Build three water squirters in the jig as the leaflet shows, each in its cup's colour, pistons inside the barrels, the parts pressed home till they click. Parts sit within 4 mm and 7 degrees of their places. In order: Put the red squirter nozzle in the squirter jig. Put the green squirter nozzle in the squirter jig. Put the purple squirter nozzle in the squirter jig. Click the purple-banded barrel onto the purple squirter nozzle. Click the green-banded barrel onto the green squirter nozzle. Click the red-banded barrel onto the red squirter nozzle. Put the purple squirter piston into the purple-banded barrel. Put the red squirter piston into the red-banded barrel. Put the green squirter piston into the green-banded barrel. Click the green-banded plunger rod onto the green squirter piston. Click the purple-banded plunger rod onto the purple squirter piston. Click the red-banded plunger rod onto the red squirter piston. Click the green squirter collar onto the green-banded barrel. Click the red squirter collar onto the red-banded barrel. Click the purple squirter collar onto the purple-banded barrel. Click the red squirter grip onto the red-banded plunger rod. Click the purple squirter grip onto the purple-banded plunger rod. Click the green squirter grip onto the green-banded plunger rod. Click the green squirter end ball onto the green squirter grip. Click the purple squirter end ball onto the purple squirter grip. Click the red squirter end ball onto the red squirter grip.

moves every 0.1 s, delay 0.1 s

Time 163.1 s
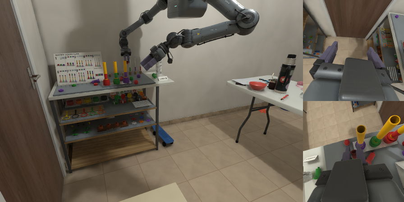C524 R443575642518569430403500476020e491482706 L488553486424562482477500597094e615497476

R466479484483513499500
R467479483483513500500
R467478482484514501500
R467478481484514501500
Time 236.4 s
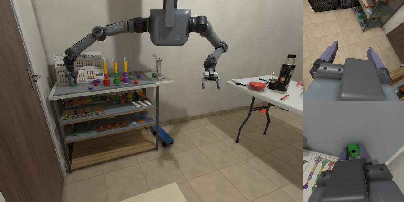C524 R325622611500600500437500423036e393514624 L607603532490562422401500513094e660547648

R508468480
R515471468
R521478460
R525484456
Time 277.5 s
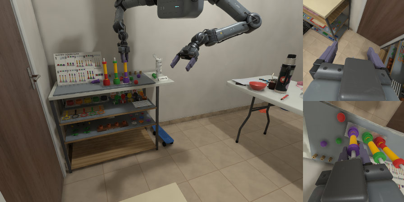C524 R441574629499600501436500423036e432458687 L537553478443562447432500573094e653497533

R499491499
R500491499
R501495500
R500498500
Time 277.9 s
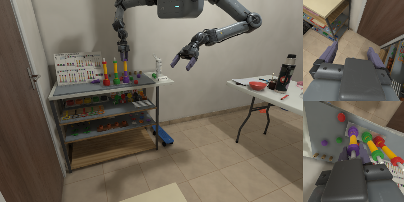C524 R441571629499600501436500423036e432457688 L537553478443562447432500573094e653497533

hold
hold
hold
R500504500
R500507500
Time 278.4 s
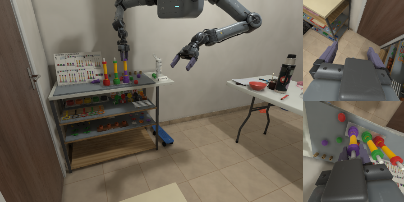C524 R441571629500600501436500423036e433456688 L537553478443562447432500573094e653497533

R501507500
R501506500500500500518
R500505500
hold
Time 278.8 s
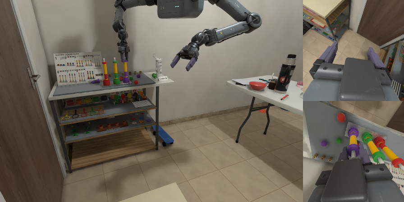C524 R441574629499600501436500423036e432457687 L537553478443562447432500573094e653497533

R500501500
hold
hold
hold
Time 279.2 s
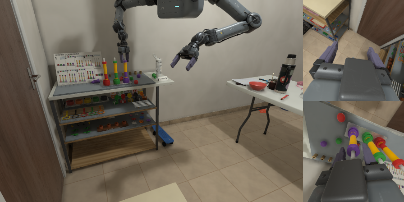C524 R441574629500600501436500423054e432458686 L537553478443562447432500573094e653497533

R500493500
R500484500
R500473500
R500464500500501500496
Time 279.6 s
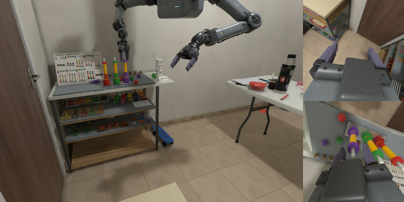C524 R441569629500600501436500423054e433457688 L537553478443562447432500573094e653497533

R498458500500508500500
R496456500501516501500
R491462499501521501500
R486474499502524500500
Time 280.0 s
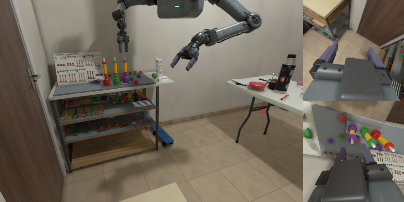C524 R440551629499600501425500434050e438452695 L537553478443562447432500573094e653497533

R479493499502526500500
R474512499502527501500
R475526504502530500500
R477534508502532500500
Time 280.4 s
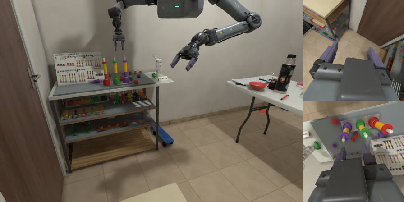C524 R431549628499600504407500464050e436452693 L537553478443562447432500573094e653497533

R482538513502533500500
R488538518502534500500
R495537523502533500500e497504496
R501537525502530500500
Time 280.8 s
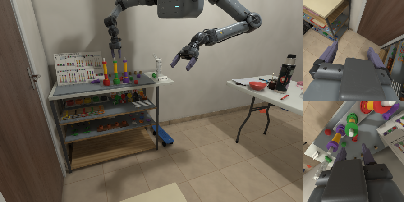C524 R423567635503600507402501522050e433455689 L537553478443562447432500573094e653497533

R504540524501520500500
R507545524501510500500
R506549518
R504549511
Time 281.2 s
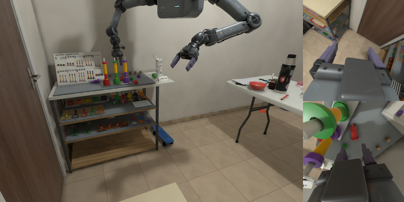C524 R424587646505599509412500547050e432458686 L537553478443562447432500573094e653497533

R503543505
R502535502
R500524501
R500514500
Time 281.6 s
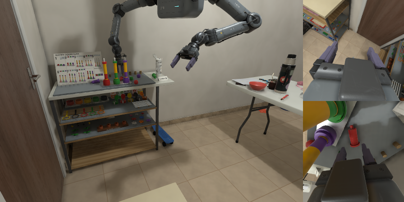C524 R426605648505600509411501546050e428468678 L537553478443562447432500573094e653497533

R500507500
R500502500
hold
hold
hold
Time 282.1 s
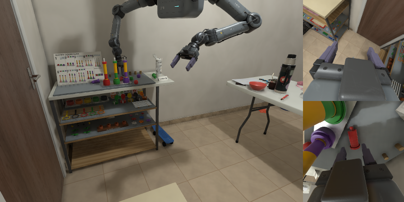C524 R425607648505600508411500546050e428471675 L537553478443562447432500573094e653497533

R499504500
R498509501
R498516500
R498522501500500501500
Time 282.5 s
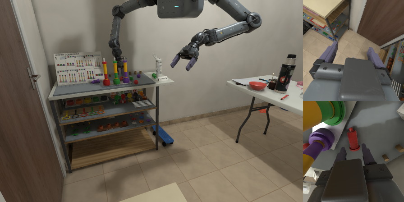C524 R425610648505600508411500546050e428472674 L537553478443562447432500573094e653497533

R499524500
R500523500
R500517500
R500510501500500500460
